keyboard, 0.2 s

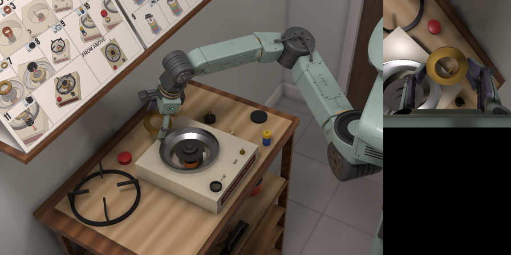R -169 1042 1124, -33 93 17, -20 -25 95, 84. Base. Camera 1172, -5 69 72, 100 7 0

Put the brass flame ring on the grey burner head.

> d33 r5 s29 k3 q4 l7 x9
